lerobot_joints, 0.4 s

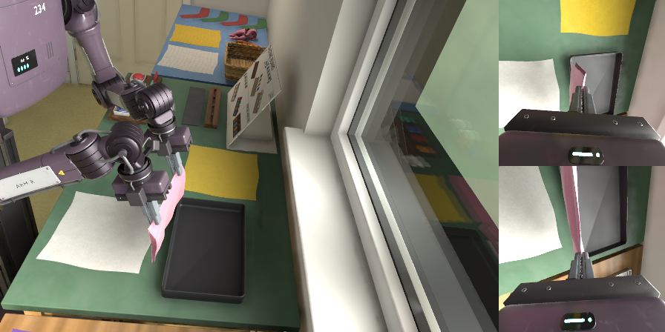R joints 3 3 -21 118 -1 -102 -74, 465 -97 174, 29 4 -96, 95 13 29, 2. L joints 9 14 -37 119 14 -106 -58, 442 81 175, 29 4 -96, 95 12 29, 2. Torso joints 795. Base. Camera 737 -670 846, -11 78 -61, 95 26 16
{"right_j1.pos": 2.9, "right_j2.pos": 3.2, "right_j3.pos": -21.4, "right_j4.pos": 117.7, "right_j5.pos": -1.4, "right_j6.pos": -102.4, "right_j7.pos": -74.5, "right_grip.pos": 2, "left_j1.pos": 8.5, "left_j2.pos": 13.8, "left_j3.pos": -37.0, "left_j4.pos": 119.2, "left_j5.pos": 13.9, "left_j6.pos": -105.9, "left_j7.pos": -57.5, "left_grip.pos": 2, "t1.pos": 795.1, "forward.pos": 0.0, "left.pos": 0.0, "turn_left.pos": 0.0}

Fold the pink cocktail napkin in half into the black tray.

{"right_j1.pos": 11.2, "right_j2.pos": -1.5, "right_j3.pos": -18.1, "right_j4.pos": 106.8, "right_j5.pos": -2.9, "right_j6.pos": -100.6, "right_j7.pos": -78.7, "right_grip.pos": 0, "left_j1.pos": 13.4, "left_j2.pos": 9.5, "left_j3.pos": -33.0, "left_j4.pos": 111.0, "left_j5.pos": 13.3, "left_j6.pos": -104.7, "left_j7.pos": -59.9, "left_grip.pos": 0, "t1.pos": 795.1, "forward.pos": 0.0, "left.pos": 0.2, "turn_left.pos": 0.0}
